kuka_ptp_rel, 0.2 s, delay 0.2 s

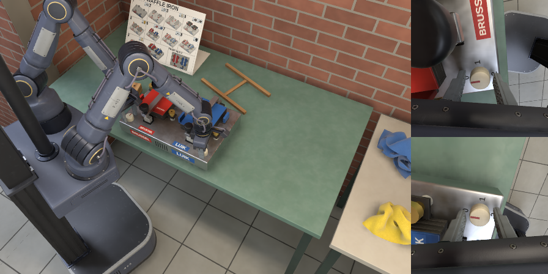R joints -12 43 -46 102 19 37 19, 440 -361 908, 0 0 -100, -84 -55 0, 45. L joints -41 47 -4 117 -26 30 -25, 327 -14 909, 1 0 -100, -100 -6 -1, 45. Torso joints 580. Base. Camera -114 -1017 2096, 40 47 -79, 75 -67 -1

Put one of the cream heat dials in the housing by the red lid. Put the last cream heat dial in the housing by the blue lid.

R: PTP_REL {A1 -4.44, A2 -3.80, A3 -3.70, A4 -1.20, A5 -2.88, A6 5.82, A7 -1.68}
L: PTP_REL {A1 -1.03, A2 -4.97, A3 0.63, A4 -0.77, A5 2.64, A6 5.50, A7 1.89}
